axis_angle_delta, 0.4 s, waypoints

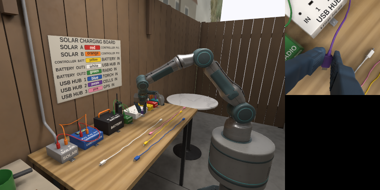R 575 280 86, 23 -32 -92, -83 -56 -1, 16. Base. Camera -148 1096 513, 64 -72 -27, -74 -67 0

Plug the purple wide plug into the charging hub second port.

position: 4.5 -3.5 1.7; rotation: -0.42 -0.75 0.50 29.2; gripper: 0.0
base: 0.0 0.0 0.0
